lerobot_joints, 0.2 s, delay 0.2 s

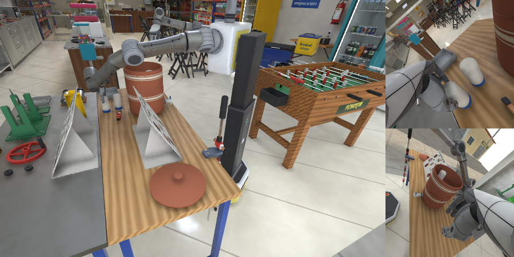R joints 81 32 -55 62 -69 84 119, 645 18 1189, 0 0 -100, -27 96 0, 36, tips 14 25 134, 25 77 136, 6 77 136, -11 43 71. L joints 64 64 -114 46 2 45 81, 698 524 895, 0 0 -100, -71 70 0, 27, tips 14 -20 134, 16 -81 135, 7 -47 72, -11 -44 63. Torso joints 810. Base. Camera -479 1245 1481, 44 -72 -54, -84 -54 4
{"right_j1.pos": 80.8, "right_j2.pos": 32.1, "right_j3.pos": -54.6, "right_j4.pos": 61.6, "right_j5.pos": -69.2, "right_j6.pos": 84.0, "right_j7.pos": 119.1, "right_grip.pos": 34, "right_thumb_x.pos": 14.3, "right_thumb_y.pos": 24.8, "right_thumb_z.pos": 134.2, "right_index_x.pos": 25.3, "right_index_y.pos": 76.9, "right_index_z.pos": 135.5, "right_middle_x.pos": 6.4, "right_middle_y.pos": 76.6, "right_middle_z.pos": 135.5, "right_ring_x.pos": -10.7, "right_ring_y.pos": 43.5, "right_ring_z.pos": 71.3, "left_j1.pos": 63.7, "left_j2.pos": 64.2, "left_j3.pos": -113.8, "left_j4.pos": 45.7, "left_j5.pos": 2.1, "left_j6.pos": 44.9, "left_j7.pos": 80.6, "left_grip.pos": 26, "left_thumb_x.pos": 13.6, "left_thumb_y.pos": -20.5, "left_thumb_z.pos": 134.0, "left_index_x.pos": 15.8, "left_index_y.pos": -80.9, "left_index_z.pos": 135.4, "left_middle_x.pos": 6.8, "left_middle_y.pos": -47.2, "left_middle_z.pos": 72.0, "left_ring_x.pos": -10.6, "left_ring_y.pos": -43.9, "left_ring_z.pos": 63.4, "t1.pos": 810.4, "forward.pos": 0.0, "left.pos": 0.0, "turn_left.pos": 0.0}

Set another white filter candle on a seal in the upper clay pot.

{"right_j1.pos": 80.8, "right_j2.pos": 32.2, "right_j3.pos": -54.6, "right_j4.pos": 61.8, "right_j5.pos": -69.2, "right_j6.pos": 84.0, "right_j7.pos": 119.1, "right_grip.pos": 35, "right_thumb_x.pos": 14.6, "right_thumb_y.pos": 24.9, "right_thumb_z.pos": 134.3, "right_index_x.pos": 25.1, "right_index_y.pos": 77.3, "right_index_z.pos": 135.0, "right_middle_x.pos": 6.5, "right_middle_y.pos": 76.5, "right_middle_z.pos": 135.6, "right_ring_x.pos": -10.6, "right_ring_y.pos": 43.5, "right_ring_z.pos": 71.4, "left_j1.pos": 67.8, "left_j2.pos": 67.8, "left_j3.pos": -114.7, "left_j4.pos": 50.3, "left_j5.pos": -0.7, "left_j6.pos": 44.6, "left_j7.pos": 83.7, "left_grip.pos": 12, "left_thumb_x.pos": 15.5, "left_thumb_y.pos": -47.0, "left_thumb_z.pos": 127.1, "left_index_x.pos": 19.2, "left_index_y.pos": -54.2, "left_index_z.pos": 128.5, "left_middle_x.pos": 6.9, "left_middle_y.pos": -48.3, "left_middle_z.pos": 68.1, "left_ring_x.pos": -10.6, "left_ring_y.pos": -44.7, "left_ring_z.pos": 61.4, "t1.pos": 810.6, "forward.pos": 0.2, "left.pos": 0.0, "turn_left.pos": 0.0}
